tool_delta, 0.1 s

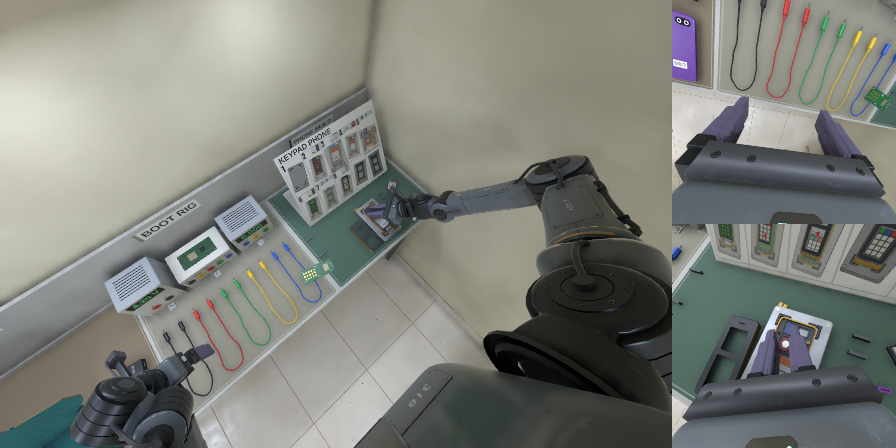R 145 855 433, -69 68 25, 34 0 94, 19. L -341 664 -70, 0 99 16, 71 -11 70, 94. Base. Head -40 66. Camera 891, 0 91 41, 100 0 0

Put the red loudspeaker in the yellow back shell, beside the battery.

R500500501500500500503 L500500500 B500500500
